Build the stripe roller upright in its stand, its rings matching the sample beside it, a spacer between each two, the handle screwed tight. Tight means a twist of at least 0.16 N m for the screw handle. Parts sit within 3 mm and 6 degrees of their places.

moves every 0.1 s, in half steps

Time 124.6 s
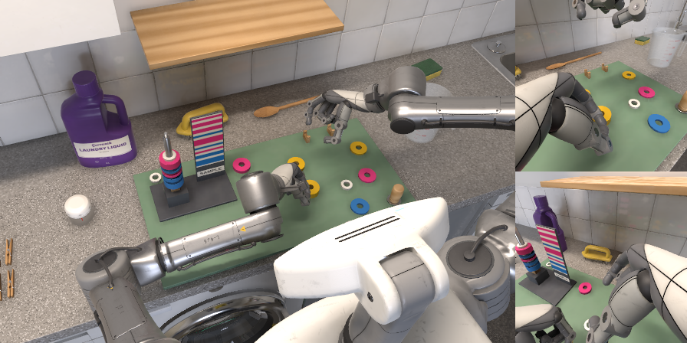C552 R543709447452581468444499583033t514516625i516585626m507547580r489543571e655648397 L534739424557582502502501400000t518457622i520445624m507453576r490456568e435717351

R585574493501476498500 L393478470e411470449
R582572490501474498500 L393478470i501503498e413464446
R579572486499474497500 L393476470r500500499e417460441
R577572481499474497500 L393478470i500502498m500500499e420458436
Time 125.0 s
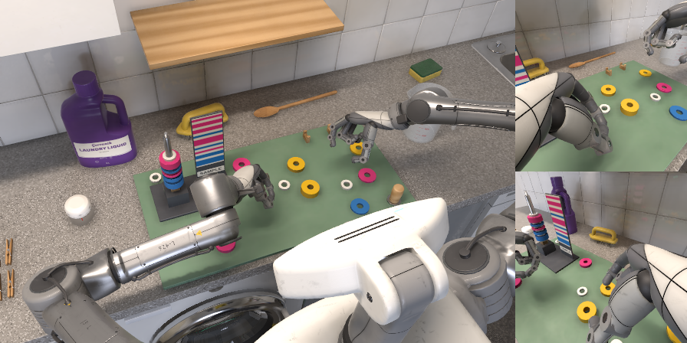C552 R559723445458582461431499573033t514516625i516585626m507547580r489543571e660651392 L515736419557582502502501400000t518457622i520445624m507453574r489456566e416711338

R576574474500474500500 L394478468e425452434
R575576467500472500500 L394478468t500498499
R569576462499472497500 L393476470
R539574454499472497500 L393476470
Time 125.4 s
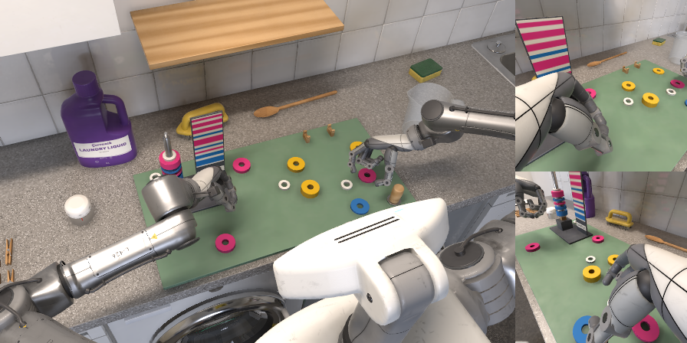C552 R576741438467582454418499557033t514516625i516585626m507547580r489543571e663657390 L490731412557582502502501400000t518457622i520444624m507453573r490456565e401701323

R507572452499474497500 L393478470
R487566463501482498500 L390478471
R480554477 L391478469e461426429
R484532488 L395476469i501502499e468424432
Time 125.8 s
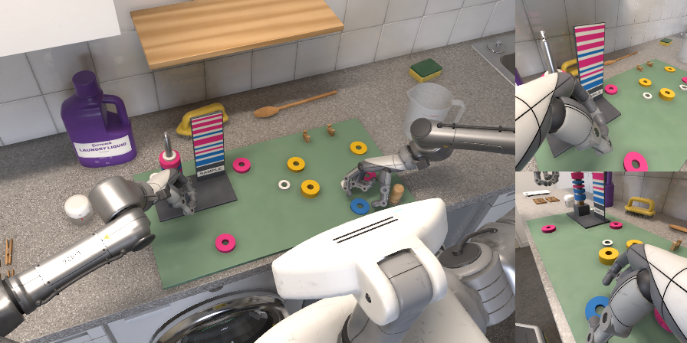C552 R574753432472582450412499548033t514516625i516585626m507547580r489543571e661665393 L470727407557582502502501400000t518457622i520444624m507453573r490456565e390687306

R494510495500500500500 L395476469
L395478470
L395478470
L395478470
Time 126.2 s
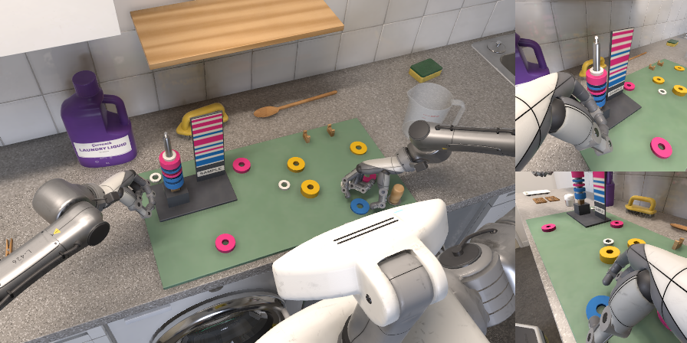C552 R573755431472582450412499548033t514516625i516585626m507547580r489543571e661666394 L444722400557582502502501400000t518457622i520444624m507453573r490456565e386674292

L399478470
L415482473498500499500
L437486479
L466492488
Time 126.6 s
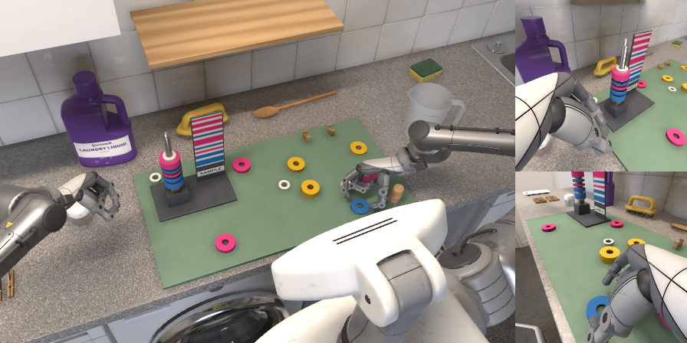C552 R573755431472582450412499548033t514516625i516585626m507547580r489543571e661666394 L428719396558582502503501400000t518457622i520444624m507453573r490456565e385668283

L489496495
hold
L501498498
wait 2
R501498498
L501500498
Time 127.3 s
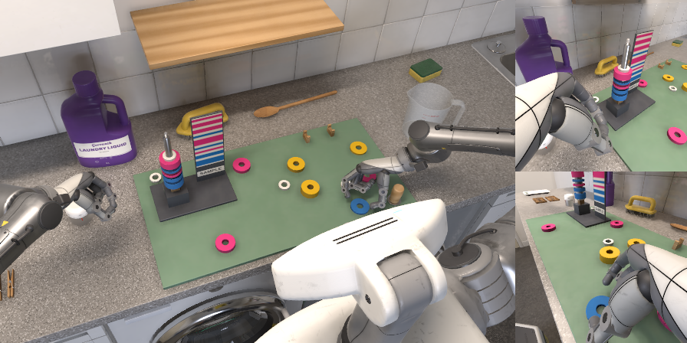C552 R573755431472582450412499548033t514516625i516585626m507547580r489543571e661666394 L427718396558582501502500400000t518457622i520444624m507453573r490456565e385667282

hold
hold
hold
R505514498
R507528499t500502498i500498498
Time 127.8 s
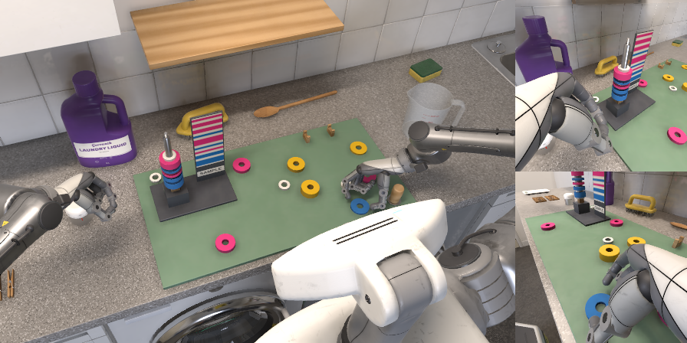C552 R574757431472582450412499548033t514516625i516585626m507547580r489543571e660667394 L427719396558582501502500400000t518457622i520444624m507453573r490456565e385667283

R505524498t501505497i501495497
R503510499i501495498
Ri501496499
R499498497i500495500
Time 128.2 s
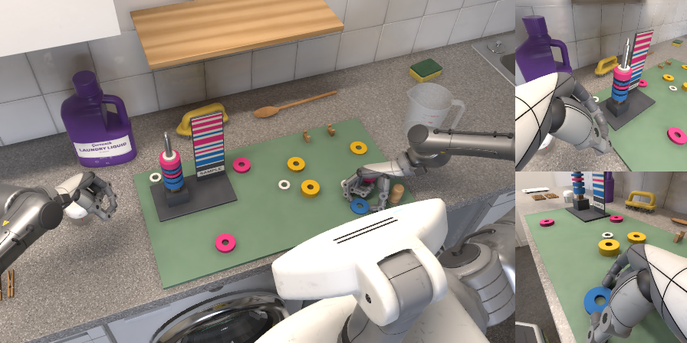C552 R575760431472582450412499548026t515521622i517580623m507547580r489543571e660669394 L427719396558582501502500400000t518457622i520444624m507453573r490456565e385667283

Rt500502500i500495500
Ri500501500 Lt500499499
Rt500499500i500499499
Rt500503500i501495499m500500499r500500499
R499494497i501494499m500500497r500500497
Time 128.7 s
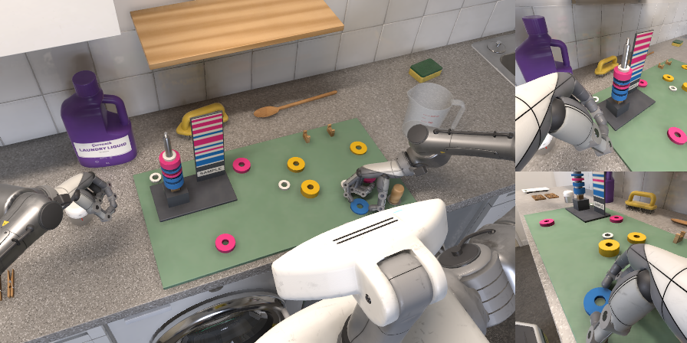C552 R574759431472582450412499548025t515521622i517578623m507547580r489543571e660669395 L427719396558582501502500400000t518458622i520444624m507453573r490456565e385667283

R496472498500502500500t500505500i501494499m500500496e497478501
R487448499500504500500t501507499i501494498r500500497 Lt500498500
R460434497500512500500t501508498i501493498m500500497r500500497
R432434495500520500500t501506499i501494499m500500497r500500497
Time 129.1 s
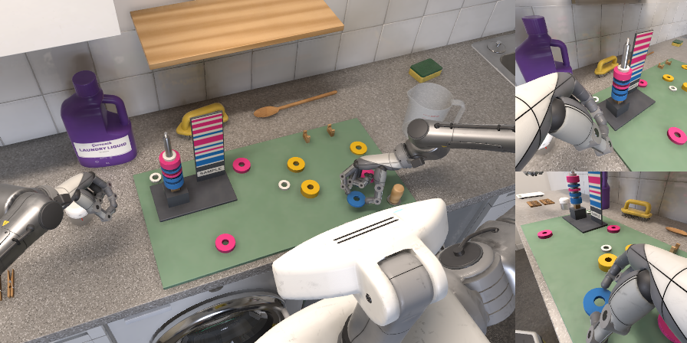C552 R568749431469582452416500554024t515521622i517577623m507547575r489543566e660663394 L428719396558582501502500400000t518457622i520444624m507453573r490456565e385667283

R413440497500526500500t500505499i500495499m500500497r500500497
R409446497500528500500t500506499i500494498m500500497r500501497
R423454495500524500500t501507499i501494498m500500497r500501497
R441462494502518501500i501493498m500500497e470460521
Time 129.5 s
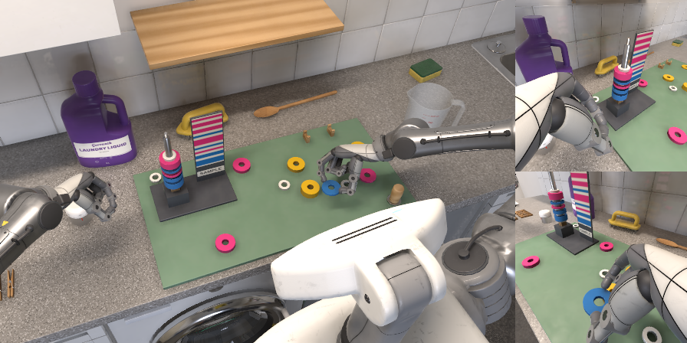C552 R551739431462582457426501568023t515522622i517576624m507547571r489544562e656655397 L427719396558582501502500400000t518457622i520444624m507453573r490456565e385667283

R452470495502516501500t500508499i501492498m500501497r500501498e476476518
R450470494501516503500e487512514
R434464491499520502500t500507499i501493498r500501499e499556513 L504498497
R419454493499526502500t500508498m500501499r500502499e488574521
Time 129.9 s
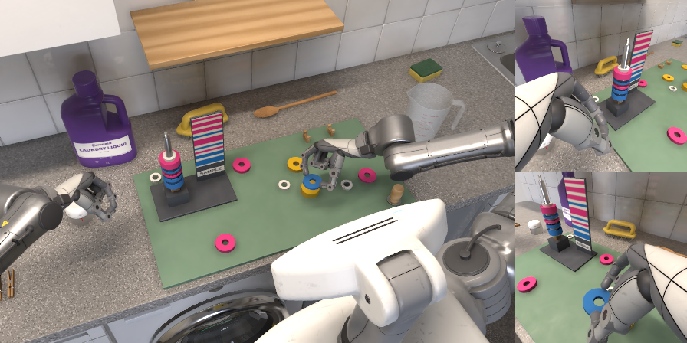C552 R538732431457582462435501576020t515524622i518573623m507548568r489546561e654656400 L428719396558582501502500400000t518457622i520444624m507453573r490456565e385667283

R410448498501530503500t500508498e474566532
R403444499503530504500t500507499i501493499
R402444498501532503500t500505499
R418454495501526503500t500499501i500502502m500498513r500496511
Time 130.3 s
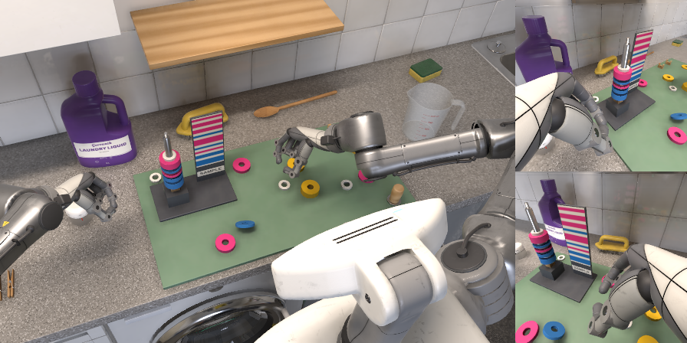C552 R517720431449582473453500588007t517533621i519564621m507549568r489547560e645668408 L427719396558582501502500400000t518457622i520444624m507453573r490456565e385667283

R456474495502514501500t500501501i500501502
Rt500502502i500498502r500498509
hold
R504498497t501504500i500495500
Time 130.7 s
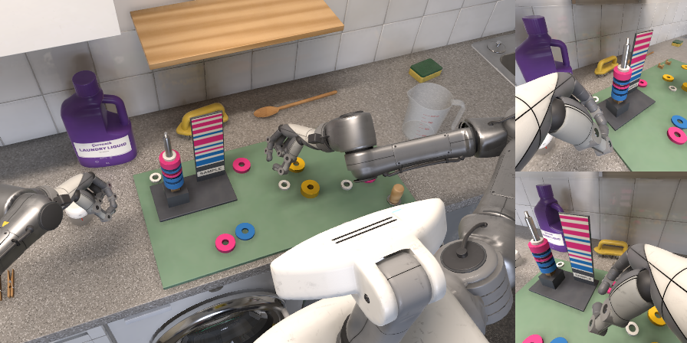C552 R514718431448582475456499590005t517534623i519564624m507547580r489543571e640670411 L428719396558582501502500400000t518457622i520444624m507453573r490456565e385667282

Rt501505500i500495500 Lt500498499
Rt501505500i501495500
Rt501505500i501495500
Rt501505500i501495500
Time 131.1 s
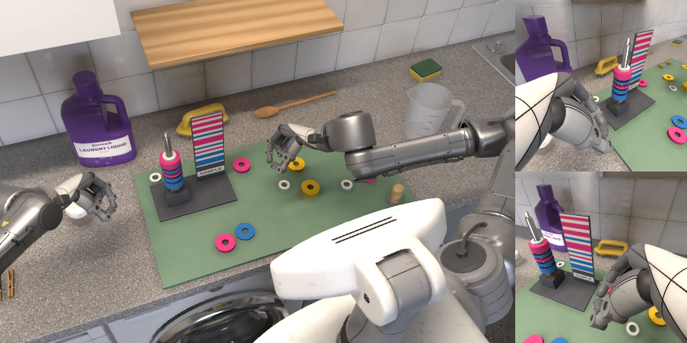C552 R514718431448582475456500590000t518540622i520558624m507547581r489544571e640670411 L427719396558582501502500400000t518457622i520444624m507453573r490456565e385667282

R502500496t500501500i499503500
R493516486500502500500t499495500i498508500
R482534472t498491500i498511500
R470554455500504500500t498489500i498511500
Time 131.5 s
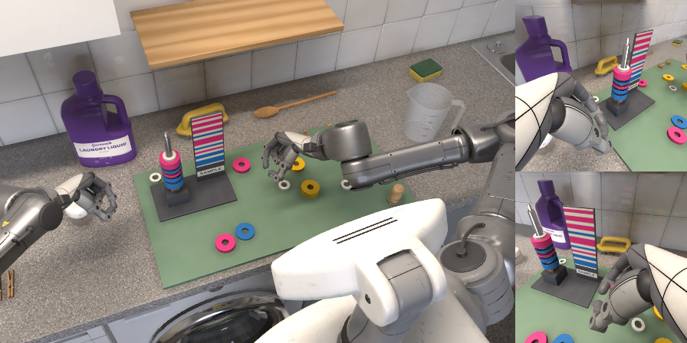C552 R511723427448582476457500590005t517535622i518566624m507547581r489544571e638675412 L428719396558582501502500400000t518457622i520444624m507453573r490456565e385667282

R462568445500506500500t498489500i499511500
R458576438500508500500t498489500i499511500
R461576437499508502500t498489500i499511500e446596503
R465580444499506502500t498490502i499510502
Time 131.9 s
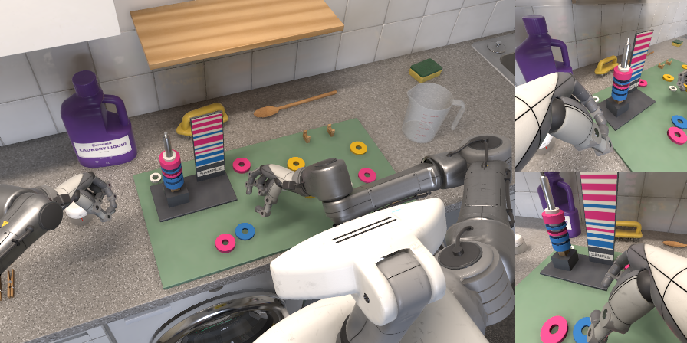C552 R503737416447582478462500592023t515523622i517579624m507547581r489544571e629694414 L427719396558582501502500400000t518457622i520444624m507453573r490456565e385667282

R471584453500504500500
R481576469
R493558486
R502534496e498522490
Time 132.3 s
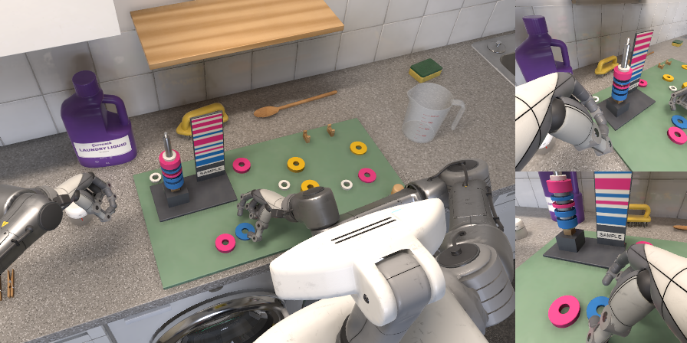C552 R499754410447582479463500593033t514517624i516585626m507547581r489544571e623710411 L427719396558582501502500400000t518457622i520444624m507453573r490456565e385667282

Re498502499
hold
hold
hold
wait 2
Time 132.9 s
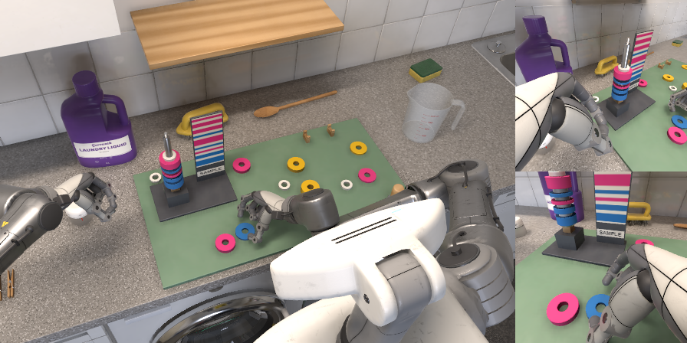C552 R499755410447582479463500593033t514517624i516585626m507547581r489544571e623711410 L427719396558582501502500400000t518457622i520444624m507453573r490456565e385667282

R504498500
hold
hold
hold
R501514498
